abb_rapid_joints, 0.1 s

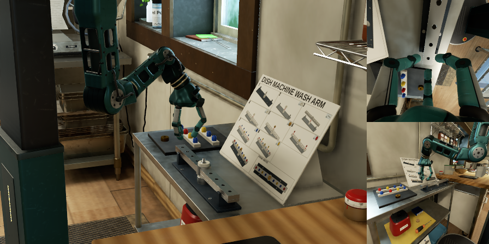R joints -24 -3 114 -33 -87 -129, 388 69 107, 0 -1 -100, -84 54 -1, 37, tips 0 -27 152, 23 13 152, -23 13 152. Torso joints 836. Base. Camera -443 -1240 621, 51 81 -29, 85 -53 1
MoveAbsJ [-24.0,-3.5,114.3,-33.1,-86.8,-128.9], vmax, fine, tool0;
g_MoveTo 36.6;
Set_thumb [0.0,-26.6,152.4];
Set_index [23.3,13.5,152.3];
Set_middle [-22.8,13.1,152.4];
Set_torso [835.7];
Set_base [0.0,0.0,0.0];

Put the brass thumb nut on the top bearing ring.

MoveAbsJ [-32.8,3.1,107.0,-35.8,-90.9,-121.5], vmax, fine, tool0;
Set_index [23.6,13.5,152.3];
Set_middle [-22.7,12.9,152.4];
